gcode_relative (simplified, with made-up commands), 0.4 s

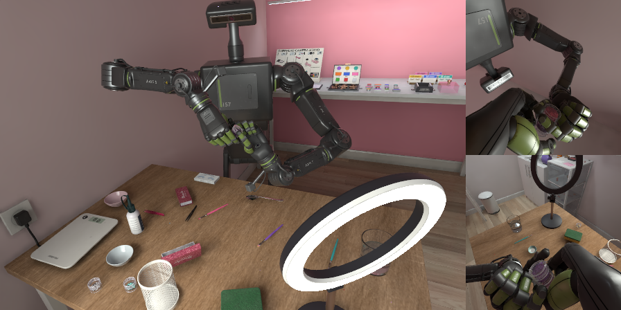R 442 21 284, -35 47 -81, 93 28 -24, 0, tips 16 31 122, 18 46 121, 6 46 60, -10 43 56, -22 42 51. L 448 22 329, 52 -37 77, 82 46 -34, 29, tips 13 -18 124, 14 -81 125, 6 -43 75, -10 -40 66, -22 -39 59. Base. Camera 1202 111 621, -89 -12 -45, -10 99 -8

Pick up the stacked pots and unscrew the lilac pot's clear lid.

T1 G91 G1 X-0.8 Y0.3 Z-0.2 A0.2 B1.1 C1.6 S0.0
T2 G91 G1 X-2.5 Y1.4 Z-0.9 A3.5 B-4.9 C-7.5 S24.4
T2 M100 (index) 1.2 7.6 0.2
